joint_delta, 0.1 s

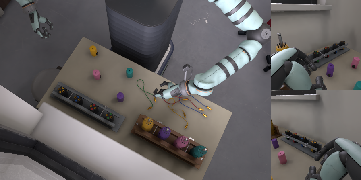R joints 2 59 -8 109 113 -59 23, 389 -262 188, -19 68 -71, 97 26 -1, 7, tips 14 25 90, 15 54 91, 5 37 62. L joints 4 70 -18 109 121 -46 14, 387 268 189, -19 -68 -71, -97 26 1, 7, tips 14 -25 91, 15 -54 91, 5 -37 62. Torso joints 315. Base. Camera 747 331 1312, -26 -12 -96, -48 88 2

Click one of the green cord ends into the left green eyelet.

R497529499517512527494501t500500500i499500500m499500500 L491512519518502505504501t500501500i500500500m500500500 T476 B500500500
